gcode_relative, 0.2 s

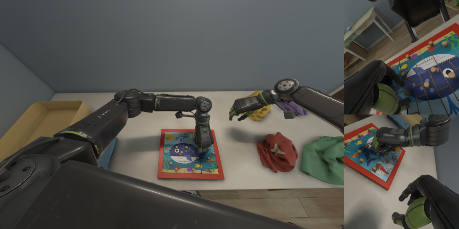R 486 -218 119, 1 1 -100, -17 99 1, 15, tips 15 26 125, 15 67 126, 6 44 74, -10 40 66, -21 39 60. L 325 -57 46, -2 0 -100, 92 38 -2, 14, tips 15 -26 125, 15 -67 126, 6 -43 73, -9 -41 65, -22 -39 59. Base. Camera 95 15 605, 57 14 -81, 24 -97 0

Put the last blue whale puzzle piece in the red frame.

T1 G91 G1 X-0.3 Y0.1 Z-0.2
T2 G91 G1 X16.7 Y11.5 Z17.7 A0.1 B-0.2 C3.4 S14.4
T2 M100 (ring) 0.0 0.5 0.9
